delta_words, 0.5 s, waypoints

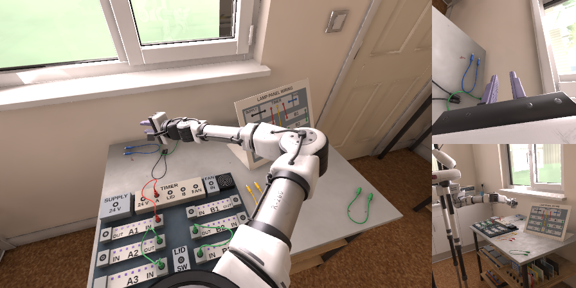R -275 477 596, -83 31 46, -24 -95 20, 26. Base. Camera 669, 0 69 72, 100 0 0

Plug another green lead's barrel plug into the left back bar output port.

R right 29 down 88 away 99 tipaway 16 cw 19 tipright 37 B500500500
